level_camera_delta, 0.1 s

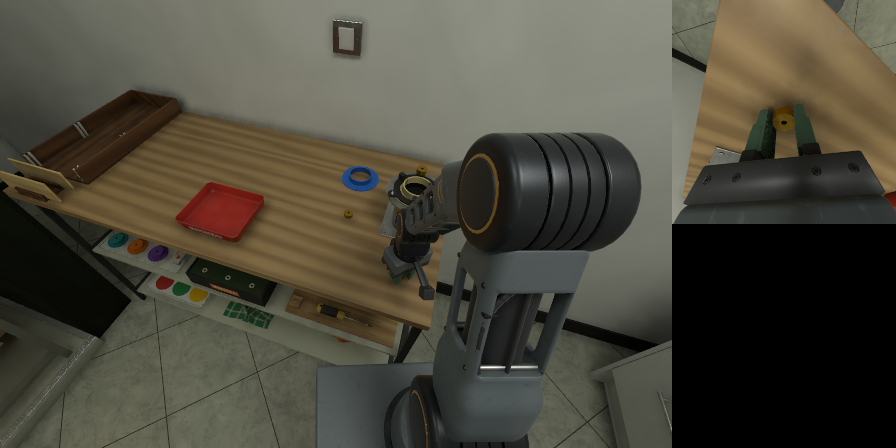R 159 636 375, -1 100 2, -92 0 -40, 25. Base. Head -2 50. Camera 661, 0 77 64, 100 0 0

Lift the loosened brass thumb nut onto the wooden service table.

R500500500500500500515 B500500500 E501500
